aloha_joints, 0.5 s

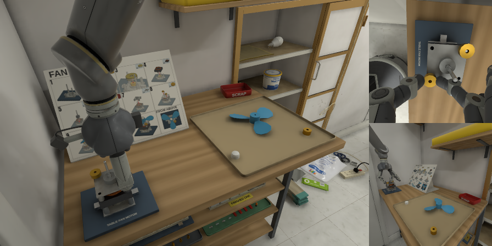R joints -53 60 -11 79 0 50 23, 514 461 112, 1 0 -100, 100 1 1, 19, tips 0 -23 176, 30 109 170, 0 20 177, -30 105 171. Torso joints 903. Base. Camera 117 463 488, 78 -32 -55, -41 -91 -5
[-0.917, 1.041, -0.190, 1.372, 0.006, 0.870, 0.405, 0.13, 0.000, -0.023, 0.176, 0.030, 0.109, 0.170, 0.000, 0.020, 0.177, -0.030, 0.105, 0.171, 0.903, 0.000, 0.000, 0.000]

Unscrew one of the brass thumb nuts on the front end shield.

[-0.909, 1.042, -0.184, 1.369, 0.004, 0.877, 0.389, 0.03, 0.000, -0.016, 0.173, 0.030, 0.106, 0.172, 0.000, 0.009, 0.174, -0.030, 0.099, 0.175, 0.903, 0.000, 0.000, 0.000]
